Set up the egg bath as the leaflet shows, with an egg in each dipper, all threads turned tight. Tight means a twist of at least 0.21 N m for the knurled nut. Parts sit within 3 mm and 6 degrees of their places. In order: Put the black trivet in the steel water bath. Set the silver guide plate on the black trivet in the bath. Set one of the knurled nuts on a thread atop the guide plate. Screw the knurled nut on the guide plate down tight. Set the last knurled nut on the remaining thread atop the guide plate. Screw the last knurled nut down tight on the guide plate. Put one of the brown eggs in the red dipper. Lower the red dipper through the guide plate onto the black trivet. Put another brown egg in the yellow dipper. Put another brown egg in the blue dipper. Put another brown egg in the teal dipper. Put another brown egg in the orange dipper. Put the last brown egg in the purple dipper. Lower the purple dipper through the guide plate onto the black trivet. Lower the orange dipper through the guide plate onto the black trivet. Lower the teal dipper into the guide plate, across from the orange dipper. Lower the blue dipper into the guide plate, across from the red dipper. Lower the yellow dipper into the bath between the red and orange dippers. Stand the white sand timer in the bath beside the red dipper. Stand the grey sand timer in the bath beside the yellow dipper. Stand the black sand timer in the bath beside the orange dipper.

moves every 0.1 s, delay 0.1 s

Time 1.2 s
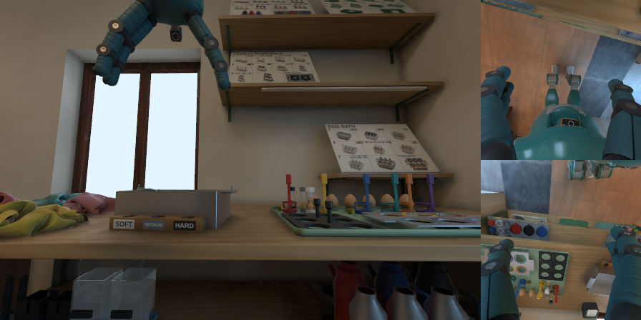C493 R548435284500600500401500485126t500425646i512574647m488574647e601413245 L475464312500600500599500514126t500575645i512426647m488426647e411425277 E491493

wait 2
R500501500e502498500 L500501500e499498500
Re503495500 Le499496500
Re504493499 Le498493500
Re505491499 Le498492500
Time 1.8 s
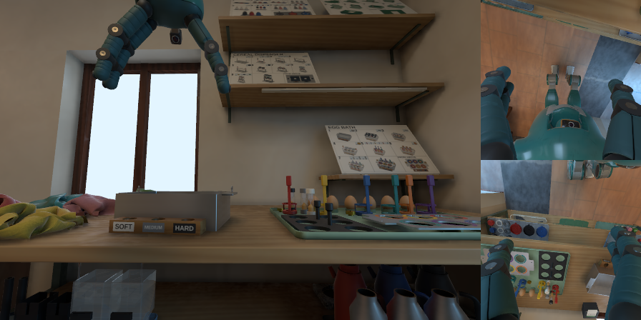C493 R550436285500600500401500483126t500425646i512574647m488574647e604413247 L476465311500600500599500516126t500575645i512426647m488426647e412424276 E491493

R500501501e506489499 L500501501e498490500
Re507486498 Le497488500
Re507484498 Le497486499
R500501500e507483497 Le498485499
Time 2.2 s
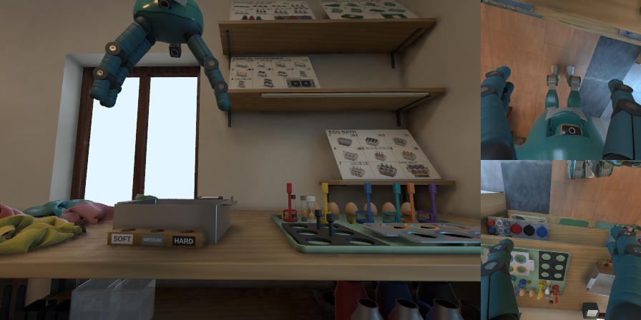C494 R550441288500600500401500485126t500425646i512574647m488574647e605412248 L477470315500600500599500515126t500575645i512426647m488426647e411424280 E491493

Re506482497 L500502500e498485499
Re506481496 Le499483498
Re505480496 Le500483498
Re504479495 L500500500e500483498
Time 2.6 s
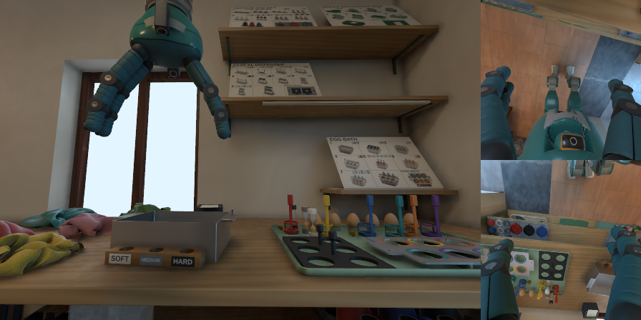C493 R545453283500600500401500485126t500425646i512574647m488574647e602416241 L471482310500600500599500514126t500575645i512426647m488426647e405429275 E491493

R500500499e503479495 Le501484497
Re501481494 Le501485497
Re500483494 L500500500e502487497
R501499500e500485495 Le502489497
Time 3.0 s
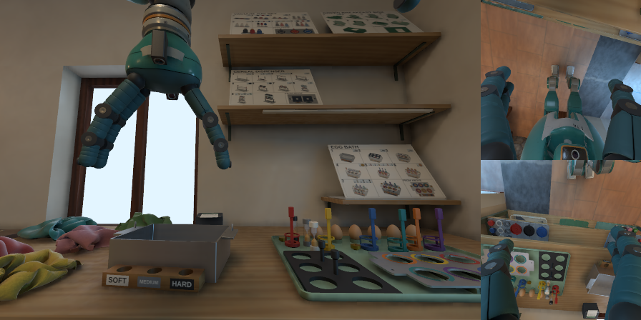C493 R551462285500600500401500484126t500425646i512574647m488574647e610417242 L477491312500600500599500515126t500575645i512426647m488426647e412432275 E491493

Re500487496 L500498500e501491497
R500499500 Le501494498
hold
hold
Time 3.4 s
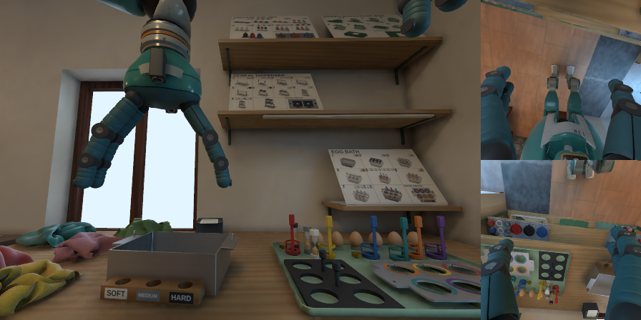C493 R549467282500600500401500484126t500425646i512574647m488574647e608416237 L475496309500600500599500516126t500575645i512426647m488426647e411433270 E491493

hold
hold
R500499499
E500535
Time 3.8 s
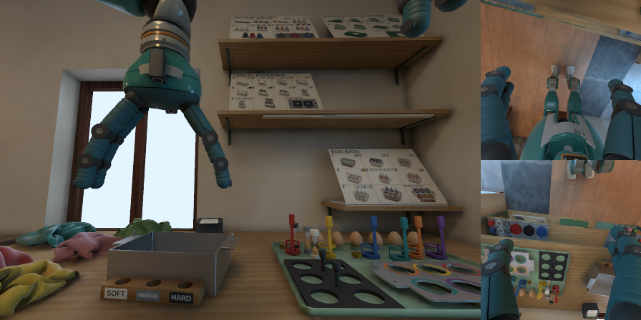C493 R549467282500600500401500484126t500425646i512574647m488574647e608416237 L475496309500600500599500516126t500575645i512426647m488426647e411433270 E491493

hold
hold
hold
hold
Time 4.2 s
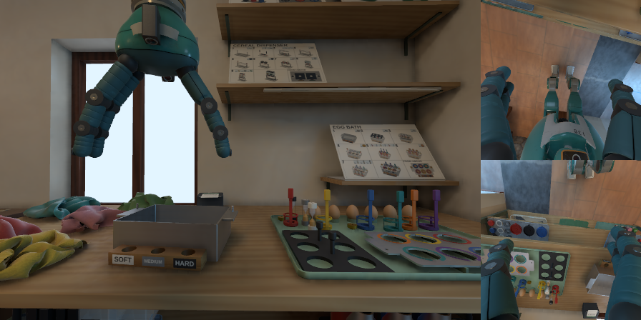C500 R550466281500600500401500484126t500425646i512574647m488574647e609416235 L476495308500600500599500515126t500575645i512426647m488426647e412432269 E491500

hold
L493500495
L483500489
L471500481
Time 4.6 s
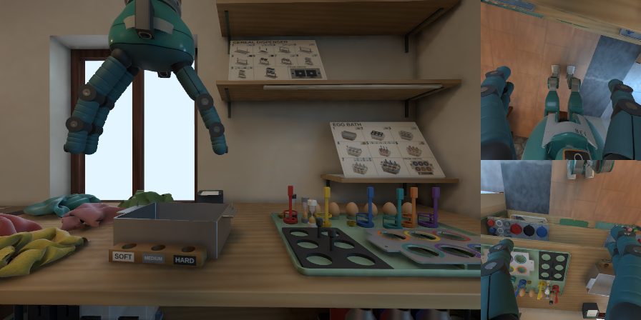C500 R550466281499600500401500484126t500425646i512574647m488574647e609416235 L474495306500600500599500515126t500575645i512426647m488426647e410432269 E491500

L461500474
L452500469e456501464
L446501465e453503455
L444501463
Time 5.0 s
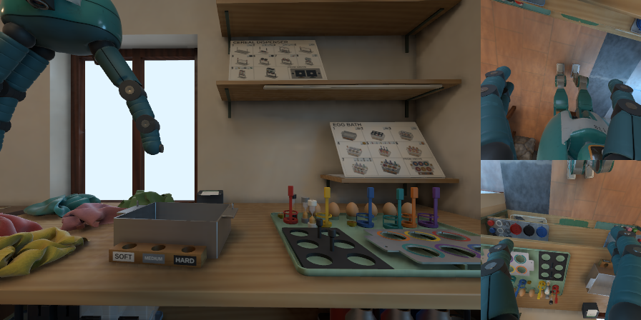C500 R550466281499600500401499484126t500425646i512574647m488574647e609416235 L456495295500600501599500515126t500575645i512426647m488426647e395433258 E491500

L444501463
L445500464
L445501464
L445501464
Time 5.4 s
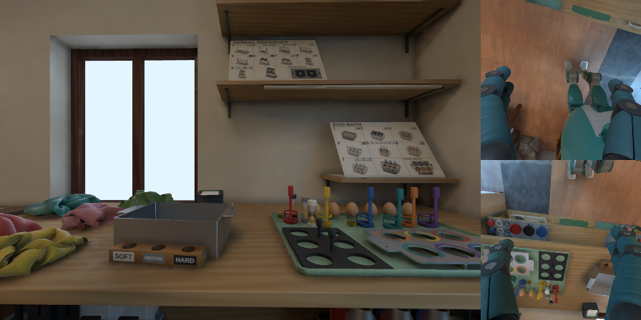C500 R550466281499600500401499484126t500425646i512574647m488574647e609416235 L432496279500600501599500515126t500575645i512426647m488426647e376438234 E491500

L444501464
L444501463
L444501463
L444500464e499530438
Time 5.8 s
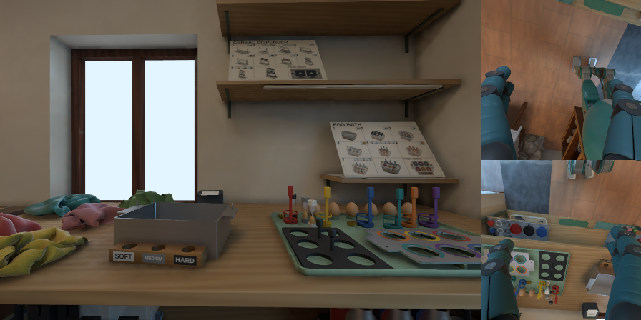C500 R550466281499600500401499484126t500425646i512574647m488574647e609416235 L408496263500600501599500515126t500575645i512426647m488426647e366449206 E491500

L446500465e504530446
L450501468e509522453
L456501472e512510460
L467500479e512500471
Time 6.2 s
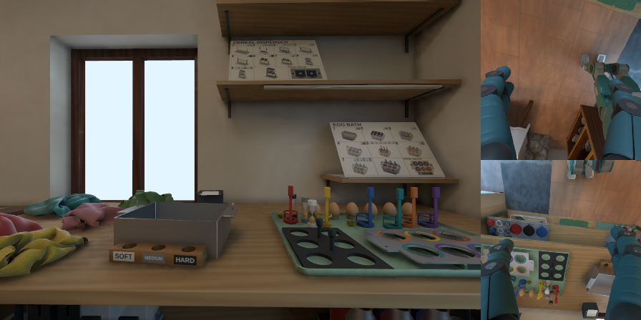C500 R550466281499600500401499484126t500425646i512574647m488574647e609416235 L386497249501600500599499515126t500575645i512426647m488426647e368461181 E491500

L478499486500500501500e510494480
L489500493e505496490
L496499499
hold
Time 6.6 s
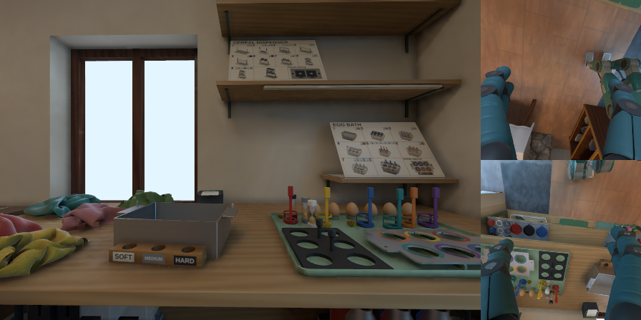C500 R550466281499600500401500484126t500425646i512574647m488574647e609416235 L378497243500600500599500515126t500575645i512426647m488426647e372460172 E491500

hold
L500500500
B507501506
B518503515
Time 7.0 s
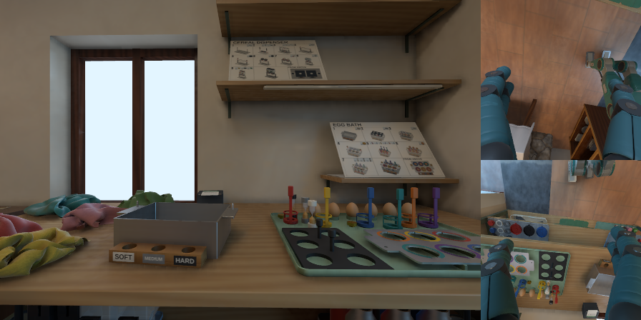C500 R550466281500600500401500484126t500425646i512574647m488574647e609416235 L378497243500600500599500515126t500575645i512426647m488426647e372461172 E491500

B531506526
B543508535
B552510544
B558512549
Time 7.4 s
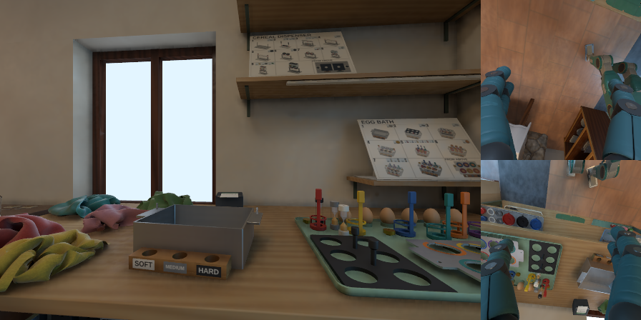C500 R549466285499600500401500484126t500425646i512574647m488574647e610415236 L377496247500600500599500516126t500575645i512426647m488426647e372460175 E491500

B562513552
B563513553
B560513552
B555512547
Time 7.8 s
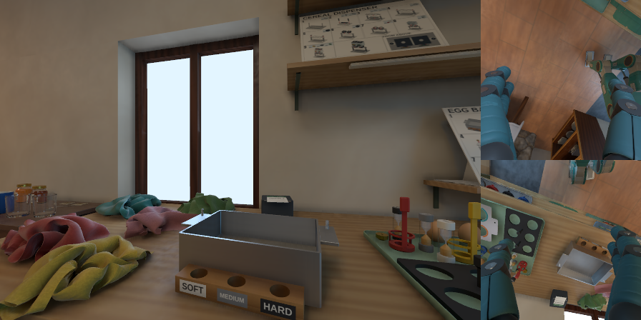C500 R551464285500600500402500482126t500425646i512574647m488574647e613413235 L379495243500600500598500517126t500575645i512426647m488426647e376458171 E491500

B547510540
B538507532
B526505522
B513502512
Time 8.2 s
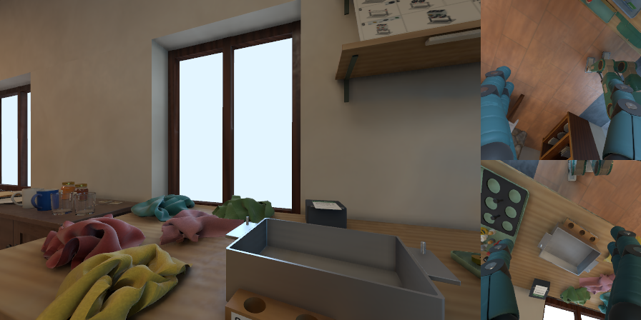C499 R548465285500600500402500482126t500425646i512574647m488574647e609415238 L377496244500600500598500518126t500575645i512426647m488426647e374460171 E491500

hold
hold
hold
hold
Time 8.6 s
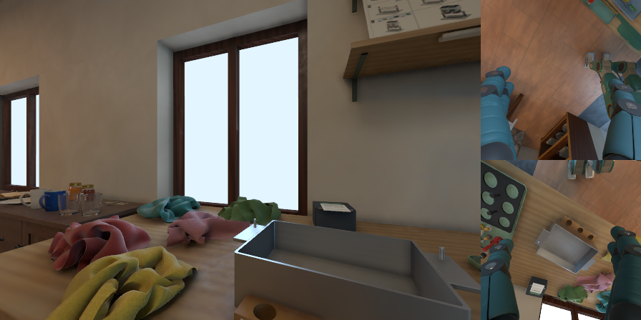C500 R549466281500600500402500483126t500425646i512574647m488574647e609416238 L378497242500600500599500517126t500575645i512426647m488426647e373461170 E491500

hold
hold
hold
E497500
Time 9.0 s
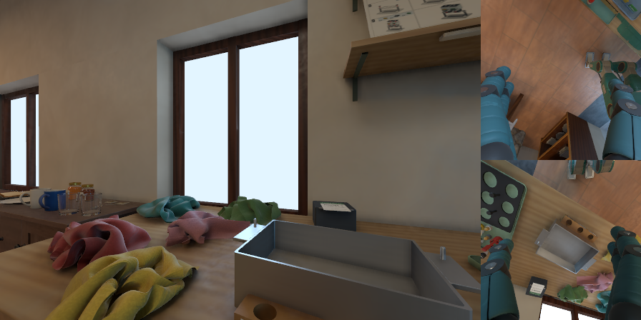C500 R549466282500600500402500483126t500425646i512574647m488574647e609416237 L377497242500600500599500517126t500575645i512426647m488426647e373461170 E491500

E479500
E449500
E416500
E393500
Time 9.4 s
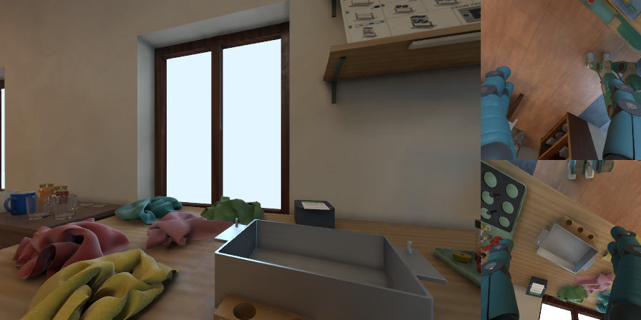C499 R547467285500600500403500477126t500425646i512574647m488574647e609416244 L378498234500600500597500523126t500575645i512426647m488426647e378461163 E484500

E389500
E404500
E435500
hold
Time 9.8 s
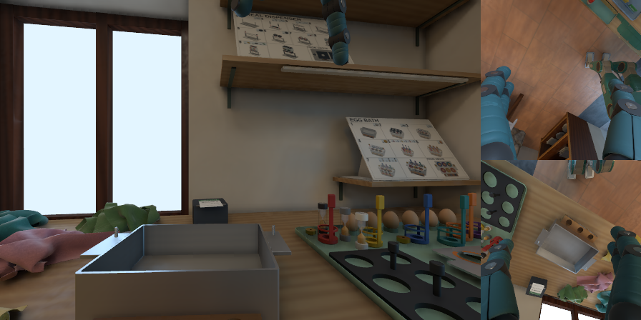C500 R519467301499600500422500438126t500425646i512574647m488574647e592416291 L387498184500600500578500562126t500575645i512426647m488426647e418461119 E459500

hold
hold
hold
hold
hold
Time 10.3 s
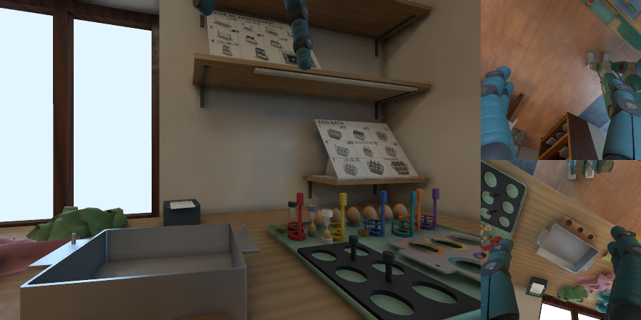C500 R507466301499600500431500428126t500425646i512574647m488574647e581416300 L391497168500600500570500572126t500575645i512426647m488426647e430461107 E454500

hold
R500500501
R502500502501499500500
R504500505e503500498
R506500509502498500500e505500496
R508499512503496500500e507500495
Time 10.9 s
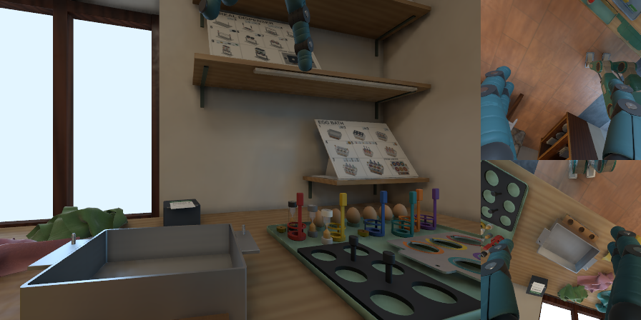C500 R508466303499600501431500427126t500425646i512574647m488574647e582416300 L392497168500600500570500572126t500575645i512426647m488426647e430461107 E454500

R511499514504495499500e509501494
R514499516504495499500e510502493
R517500518504494499500e512503493
R519499520504493498500e514503492
